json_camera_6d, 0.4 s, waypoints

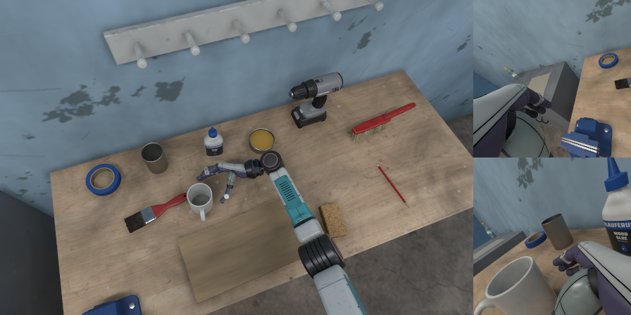R -85 104 1004, -63 78 6, -73 -61 29, 93, tips 15 -9 122, 21 103 119, 4 105 123, -12 105 120, -28 101 99. L -221 336 484, -2 45 89, 91 39 -17, 93, tips 15 10 122, 21 -103 119, 4 -105 123, -13 -106 119, -28 -101 98. Camera 998, 2 -45 -89
{"right": {"position": [-0.085, 0.104, 1.004], "rotation": [-0.267, -0.136, -0.954, -0.733, -0.615, 0.293], "gripper": 0.093, "thumb": [0.015, -0.009, 0.122], "index": [0.021, 0.103, 0.119], "middle": [0.004, 0.105, 0.123], "ring": [-0.012, 0.105, 0.120], "little": [-0.028, 0.101, 0.099]}, "left": {"position": [-0.221, 0.336, 0.484], "rotation": [0.423, -0.806, 0.415, 0.906, 0.387, -0.171], "gripper": 0.093, "thumb": [0.015, 0.010, 0.122], "index": [0.021, -0.103, 0.119], "middle": [0.004, -0.105, 0.123], "ring": [-0.013, -0.106, 0.119], "little": [-0.028, -0.101, 0.098]}}

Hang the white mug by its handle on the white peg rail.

{"right": {"position": [-0.113, 0.132, 0.988], "rotation": [-0.229, -0.079, -0.970, -0.824, -0.514, 0.236], "gripper": 0.093, "thumb": [0.015, -0.009, 0.122], "index": [0.021, 0.103, 0.119], "middle": [0.004, 0.104, 0.123], "ring": [-0.012, 0.105, 0.120], "little": [-0.028, 0.101, 0.099]}, "left": {"position": [-0.221, 0.336, 0.484], "rotation": [0.420, -0.807, 0.415, 0.907, 0.385, -0.170], "gripper": 0.093, "thumb": [0.015, 0.010, 0.122], "index": [0.021, -0.103, 0.119], "middle": [0.004, -0.105, 0.123], "ring": [-0.013, -0.106, 0.119], "little": [-0.028, -0.101, 0.098]}}
